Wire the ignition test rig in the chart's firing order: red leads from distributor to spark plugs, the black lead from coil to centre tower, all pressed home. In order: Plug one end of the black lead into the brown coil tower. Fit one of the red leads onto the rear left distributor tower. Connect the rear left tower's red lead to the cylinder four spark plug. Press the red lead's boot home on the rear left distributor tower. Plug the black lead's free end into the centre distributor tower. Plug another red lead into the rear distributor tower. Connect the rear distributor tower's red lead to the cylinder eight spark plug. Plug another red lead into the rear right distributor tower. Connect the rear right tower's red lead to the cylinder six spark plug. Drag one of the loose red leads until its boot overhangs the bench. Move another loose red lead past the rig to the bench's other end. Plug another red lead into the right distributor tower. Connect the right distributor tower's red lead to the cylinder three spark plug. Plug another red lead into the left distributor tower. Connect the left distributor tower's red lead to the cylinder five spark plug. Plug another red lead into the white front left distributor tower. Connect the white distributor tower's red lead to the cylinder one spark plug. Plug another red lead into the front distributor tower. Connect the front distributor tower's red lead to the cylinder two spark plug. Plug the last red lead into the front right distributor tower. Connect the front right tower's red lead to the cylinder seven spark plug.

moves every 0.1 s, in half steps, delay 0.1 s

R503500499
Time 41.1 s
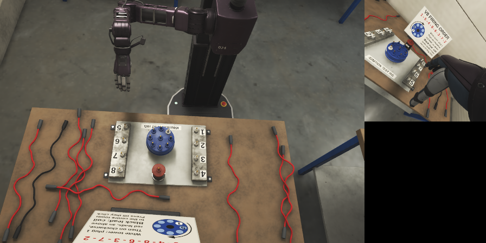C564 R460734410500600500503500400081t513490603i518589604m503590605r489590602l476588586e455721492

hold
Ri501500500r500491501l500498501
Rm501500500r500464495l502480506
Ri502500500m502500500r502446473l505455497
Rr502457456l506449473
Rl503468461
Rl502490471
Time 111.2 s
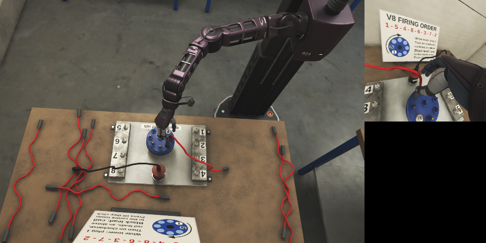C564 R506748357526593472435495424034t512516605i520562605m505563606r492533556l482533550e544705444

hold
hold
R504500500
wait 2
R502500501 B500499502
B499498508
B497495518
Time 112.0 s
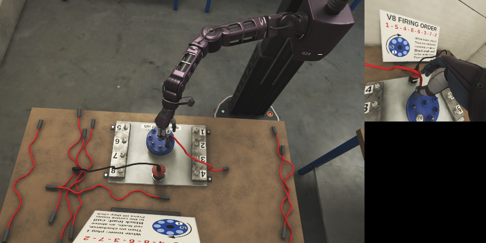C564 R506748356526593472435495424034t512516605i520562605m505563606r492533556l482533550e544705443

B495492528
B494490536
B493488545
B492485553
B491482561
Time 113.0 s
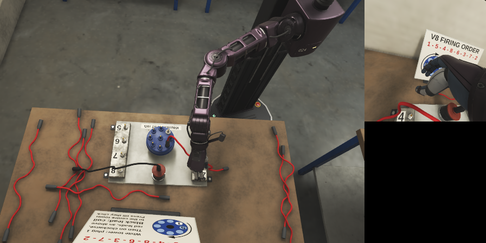C564 R543748315534592483466495406034t512516605i520562605m505563606r492533556l482533550e548705411

B488477582
B488476583
B489476582
B489477580
B489478577
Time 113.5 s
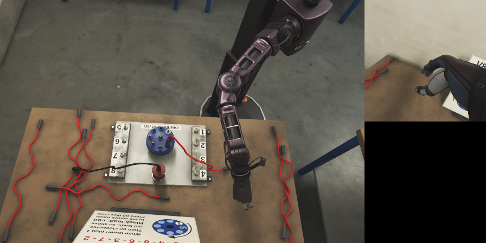C564 R584748293538592494496495400034t512516605i520562605m505563606r492533556l482533550e560705386

B489479573
B490481567
B491483561
B492485554
B493487545
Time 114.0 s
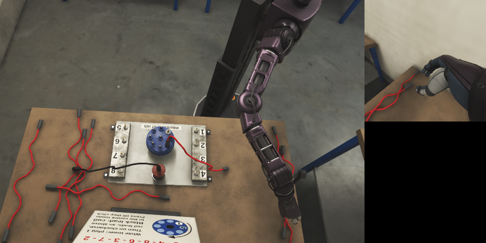C564 R623748285538592504522495403034t512516605i520562605m505563606r492533556l482533550e576705368

B494489537
B496492528
B497495519
B499498509
hold
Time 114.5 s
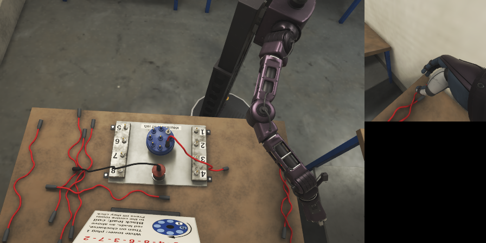C564 R643748284537592509534495406034t512516605i520562605m505563606r492533556l482533550e586705361

hold
hold
R474510523512508497500
R451520546525518494500
R438522555532524492500
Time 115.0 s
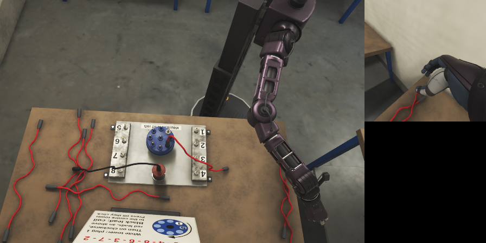C564 R641750287538592512531499405034t512516605i520562605m505563606r492533556l482533550e580702362

R440520556534526493500
R444522551533526495500
R447522549533526495500
R451520546533526495500
R452520544530526496500
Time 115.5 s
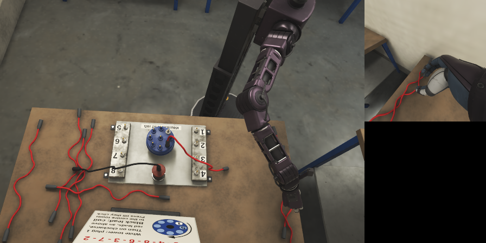C564 R626755299548584527510525404034t512516605i520562605m505563606r492533556l482533550e572688366

R453520545529526498500
R453520545530528501500
R456518544530528501500
R457518542530528501500
R457518542528528502500
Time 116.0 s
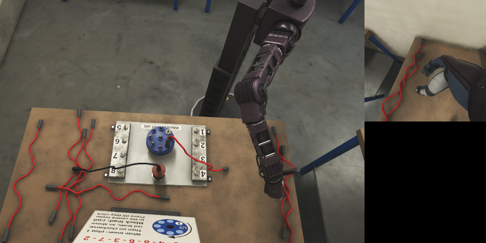C564 R616760309555576534490547412034t512516605i520562605m505563606r492533556l482533550e569682368

R455518541527530503500
R457518542527530503500
R460516541527530503500
R460518541526530505500e490496507
R459518538525530507500e487500509
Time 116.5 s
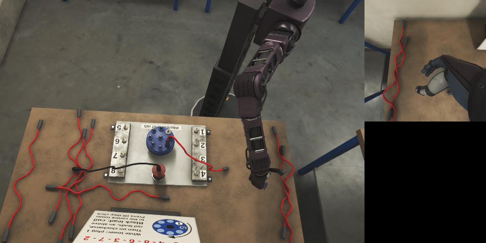C564 R604764320564568536466567433034t512516605i520562605m505563606r492533556l482533550e567677371

R460516541525530507500e487500509
R460516541525532509500e492494507
R460516541525532509500e496494505
R460518541524530511500e493498506
R460518541523530513500e492498507
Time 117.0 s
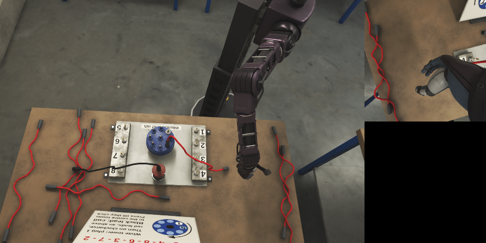C564 R594768329569565532449575458034t512516605i520562605m505563606r492533556l482533550e565675373

R459516543523532513500
R456516544523532513500
R456518544520532514500e493500506
R456518544519532515500e497500503
R458520545519532515500e501502498
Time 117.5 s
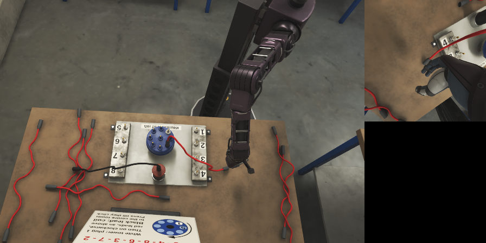C564 R583773339570567525433574489034t512516605i520562605m505563606r492533556l482533550e563674375

R456524544520530518500e498508499
R457532542520530518500
R461544528518532519500
R469558515517532521500
R486566496515530520500
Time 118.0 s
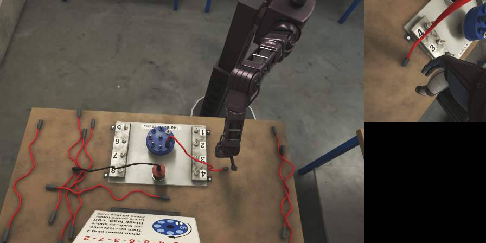C564 R571782348565574517424561523034t512516605i520562605m505563606r492533556l482533550e564679372

R500564480513526519500
R505544480509518513500
R504522491
R503506499501502503500
R503502503
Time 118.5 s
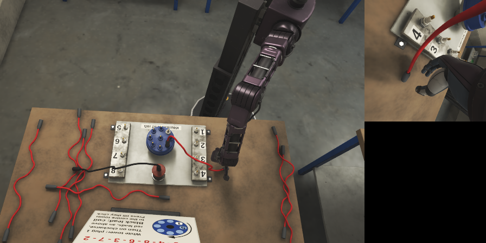C564 R570793345559579514423550540034t512516605i520562605m505563606r492533556l482533550e568690368

hold
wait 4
R502498501
hold
hold
R513520491485504504500
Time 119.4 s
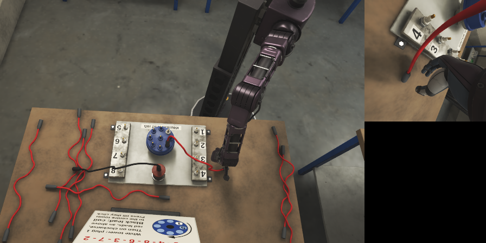C564 R570794345559580514423550540034t512516605i520562605m505563606r492533556l482533550e568690368

R520542480474508508500
R519544473474508508500
R510530469484506506500
R504514477492502503500
R502506490
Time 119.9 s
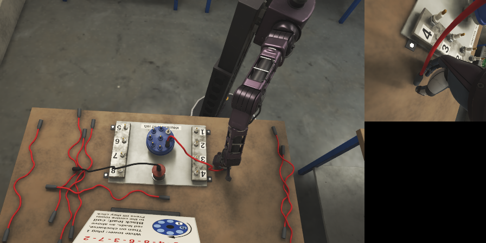C564 R572801340555583499423552536034t512516605i520562605m505563606r492533556l482533550e569694367

R502502501
R503502503
hold
hold
hold
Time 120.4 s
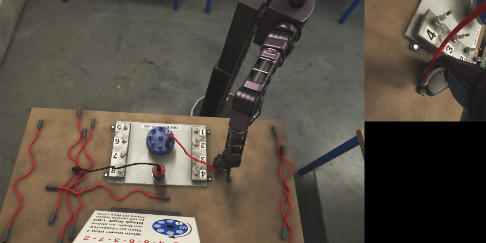C564 R572803338555584498422552536034t512516605i520562605m505563606r492533556l482533550e570696367

Rt502514500i498492501m498490501
Rt502517500i499492501m498492502
Ri499492501m499491501
Ri499491499m500490498
Rt500508499i499491499m500488497
Rt500512497i499490498m501487496
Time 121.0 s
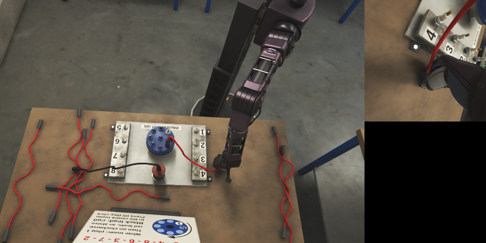C564 R572803338555584498422552536012t514529606i518554607m503554607r492533556l482533550e570696367

Rt499517494i499490498m501487495
Rt498516494i499488496
Rt497517494m501488495
Rt497520493
hold
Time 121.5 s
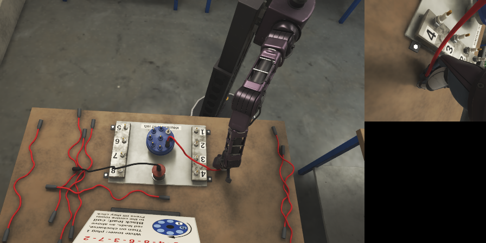C564 R572803338555584498422552536010t514526606i518548606m503549607r492533556l482533550e570696367

hold
hold
hold
R503488503
R503480503
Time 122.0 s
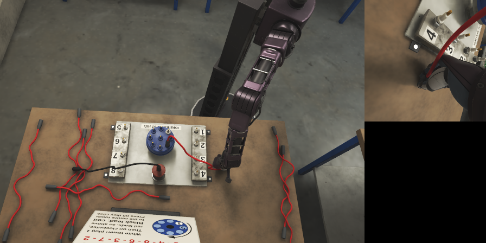C564 R572803338555584498422552536010t511526606i518548606m503550608r492533556l482533550e570695367

R502482501
hold
R502498501
hold
hold
B503502497
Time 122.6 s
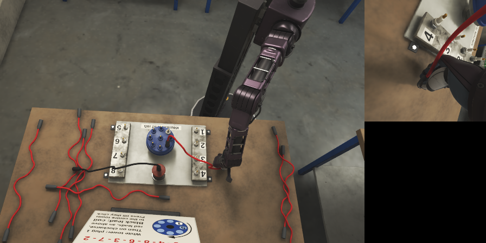C564 R572800338555584498422552536010t511526606i518548606m503550608r492533556l482533550e569693367

B511509488
B523518475
B535526462
B544531453
B548534449
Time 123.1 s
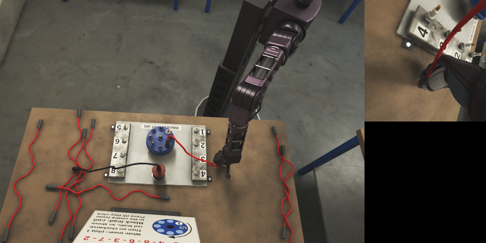C564 R573800343555583495425552541010t511526606i518548606m503550608r492533556l482533550e573693372

B547534449
B544532452
B537527460
B526520472
B514511485
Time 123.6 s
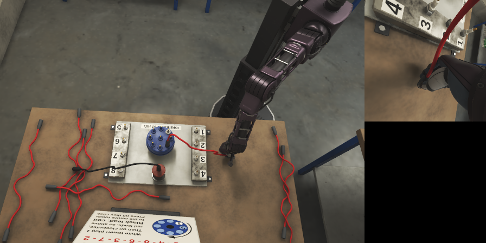C564 R581800354553584485434552554010t511526606i518548606m503550608r492533556l482533550e585694383

hold
hold
hold
hold
hold
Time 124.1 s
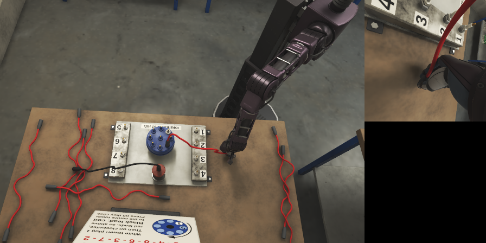C564 R580800355553583484435552555010t511526606i518548606m503550608r492533556l482533550e586693384

hold
hold
R502492501499500502500
R504454502497496512500
R504412502494490524500
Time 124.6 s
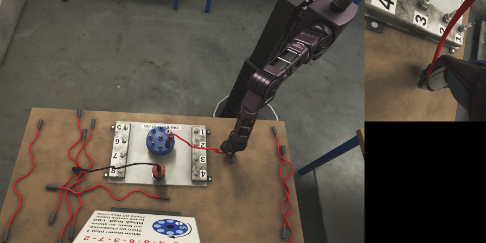C564 R581799355552584484434551555010t511526606i518548606m503550608r492533556l482533550e585690384

R505390502492486532500
R505394498492486536500
R492412483492486536500
R475432467492486536500
R458458452493486534500
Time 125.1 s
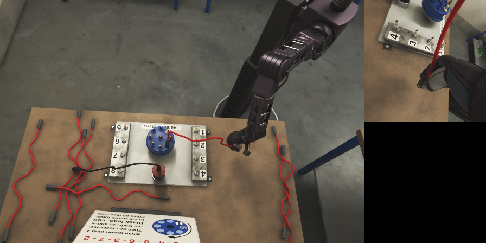C564 R579775353528594482416533543010t511526606i518548606m503550608r492533556l482533550e589668387

R445478442492488536500
R437494436492488536500
R432498436494488537500
R422500439494486537500
R415502446495488535500
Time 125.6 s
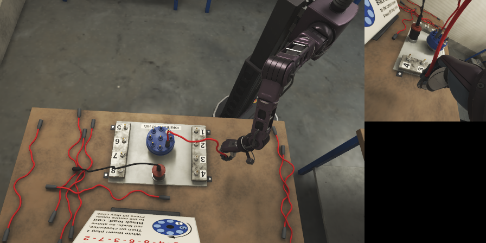C564 R565771339504598479406511533010t511527606i518548606m503550608r492533556l482533550e591673383

R406506464495492526500
R404512483497496516500
R421524495
R445536499
R473532501
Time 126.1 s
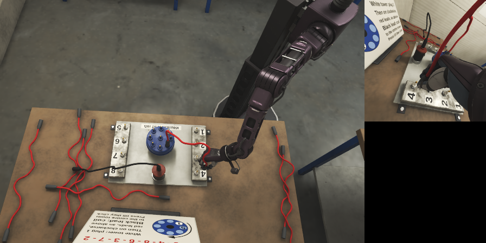C564 R543774331487596476404494527010t511526606i518548606m503550608r492533556l482533550e589686381

R492520503
R501508503
R503504503
R501500503
hold
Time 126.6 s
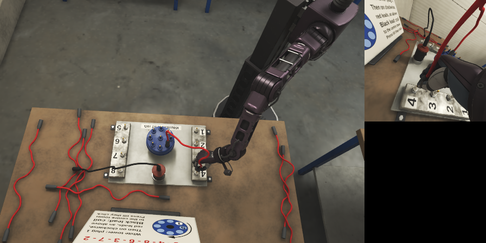C564 R539779331487596476404494527010t511526606i518548606m503550608r492533556l482533550e588693381

hold
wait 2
R502514501494498508500
R502528501492498514500
R504532502492498512500
R504522502495500506500
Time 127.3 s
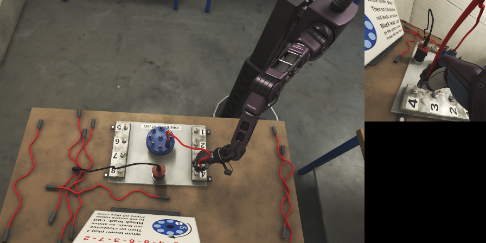C564 R539782331483595473404490526010t511526606i518548606m503550608r492533556l482533550e588695381

R504512502
R504504502499500502500
R501500503
R501502503
hold
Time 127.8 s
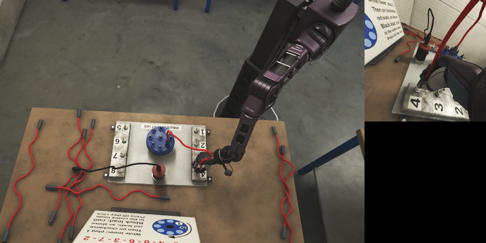C564 R539785330480594471404487526010t511526606i518548606m503550608r492533556l482533550e588699381

hold
hold
hold
hold
hold
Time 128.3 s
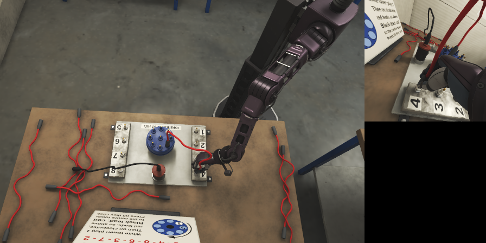C564 R539785330480594471404487526010t511526606i518548606m503550608r492533556l482533550e588699381

R501500503497500497500
R499504502496500494500
R499512502
R502520501
R503526499
R503528499
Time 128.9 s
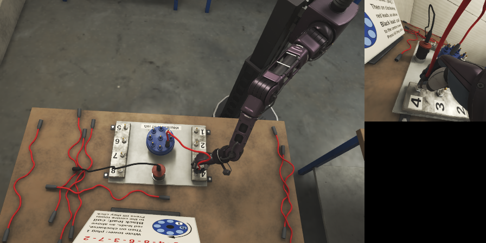C564 R538787330482594470404490526010t511526606i518548606m503550608r492533556l482533550e588702382

R504526502t499509498
Rt499515496
Rt500521493
Rt502528489
Rt502532487
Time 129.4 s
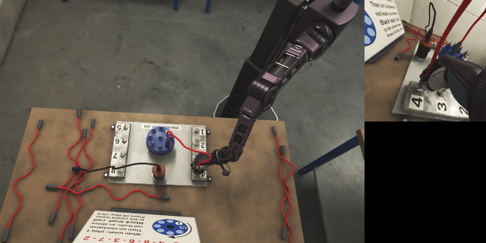C564 R538789330482593470404490527010t511525606i518547606m503549607r492533556l482533550e588704382

Rt503535484
hold
R502510501
R499504502
R497498501
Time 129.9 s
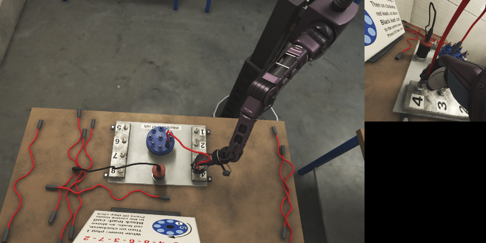C564 R539789330482594470404490526008t513529605i518549606m503551607r492533556l482533550e588704382

R497494501
R499494502
R498494504
hold
hold
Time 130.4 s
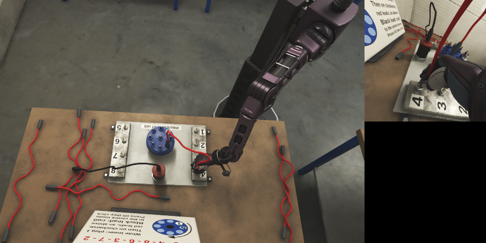C564 R539789330483594470404491526009t512529605i518548606m503552608r492533556l482533550e588702382

R498498504t497504499i499493498m501490496
R501494507t499501500i500497499m500496499
R516474527503502499500t500500499i500501500m500501500
R538452548508502497500t501500499i500504500m499505500
R562442557513502495500t500498499i499504499m499507500
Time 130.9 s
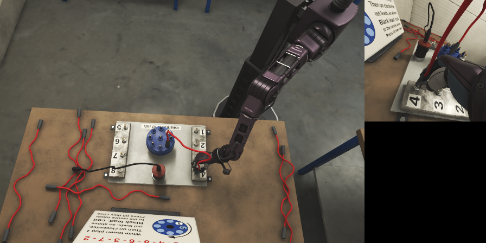C564 R539786333483594471404491527013t512526606i518553607m503551608r492533556l482533550e588699381

R580448547513502495500t500487499i499512498m500513499
R576462530509502495500t501489499i501511499m502509498
R563472520t501493499i502508499
R541484512503500499500i502502500m502501499
R521492507
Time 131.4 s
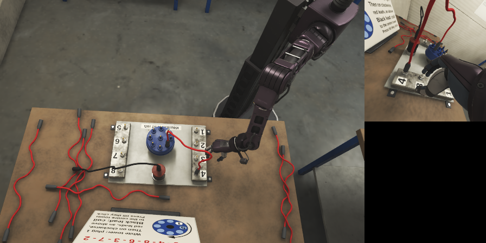C564 R556776343485596478404492527035t513516604i519563605m504563606r492533556l482533550e591679381

hold
R503500503i501499500m501499500
hold
hold
R502500501t500501500
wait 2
R502482514504496500500
R503464528509490500500
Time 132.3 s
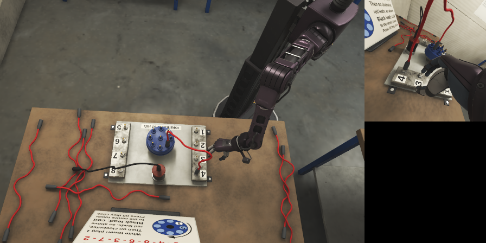C564 R557776343485597479404492527033t513516604i520562605m506562605r492533556l482533550e591677381

R502448538513486499500
R504440546515484500500
R503434552519482502500
R501428555520480500500
R502426558522478501500
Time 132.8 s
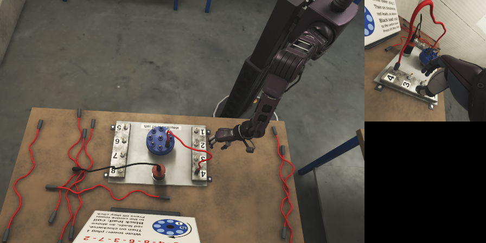C564 R557763353487598488402489514033t513516604i520562605m506562605r492533556l482533550e595663384

R502428554520480500500e537430525
R503454537513488501500
R502482516506496501500
hold
R501500498
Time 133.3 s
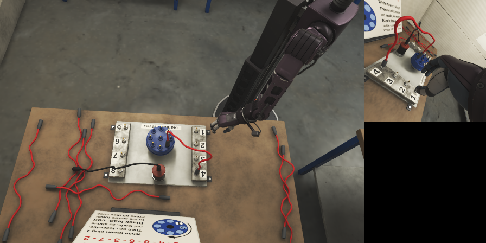C564 R557750363487599498401487500033t513516604i520562605m506562605r492533556l482533550e602649389

hold
hold
hold
hold
R502500501 B497499501
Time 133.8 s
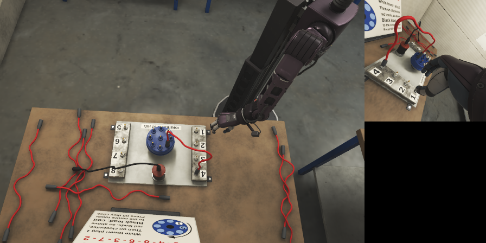C564 R557750363487599499401487500033t513516604i520562605m506562605r492533556l482533550e602649389

B492497502
B486494503
B480491504
B474489506
B469487507
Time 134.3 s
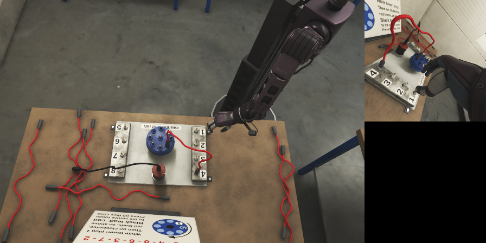C564 R553750364487599499401487499033t513516604i520562605m506562605r492533556l482533550e597650391

B464485508
B459483509
B454481510
B450479511
B445476512
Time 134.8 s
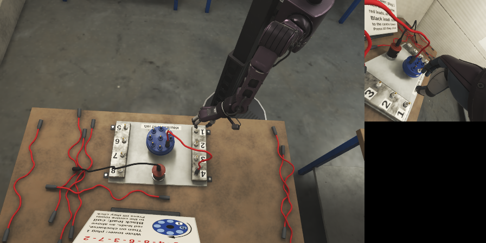C564 R534750370487599498401487496033t513516604i520562605m506562605r492533556l482533550e575649399

B442475513
B440474513
B436473514
B434472514
B433471515
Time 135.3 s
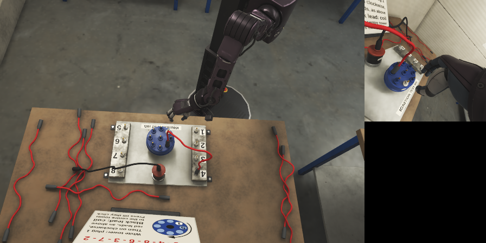C564 R510750376487599498401487491033t513516604i520562605m506562605r492533556l482533550e552649406

B432471515
B430470516
B430470515
B431470515
B433472515
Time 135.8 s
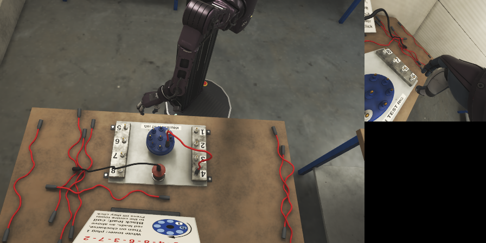C564 R476750383488599497402487485033t513516604i520562605m506562605r492533556l482533550e513649416

B434472515
B435472514
B437473514
B440474513
B444476512
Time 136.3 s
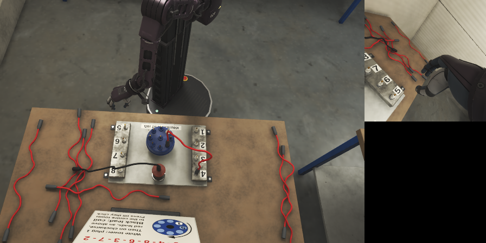C564 R446751387488599496403488480033t513516604i520562605m506562605r492533556l482533550e482649422

B447478512
B452480511
B457482509
B461483508
B466486508
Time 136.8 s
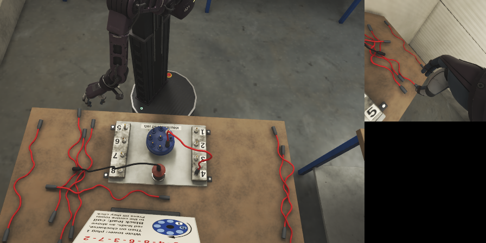C564 R426750389488599496404487477033t513516604i520562605m506562605r492533556l482533550e463649425

B471488507
B477490505
B482492503
B488495503
hold
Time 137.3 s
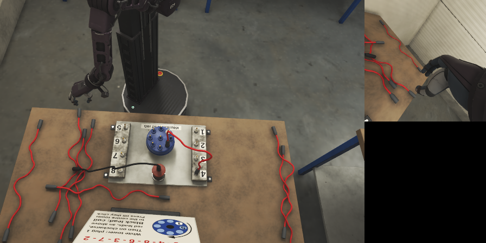C564 R413750390488599495404487474033t513516604i520562605m506562605r492533556l482533550e450649426

hold
hold
hold
hold
R532506482503488493500
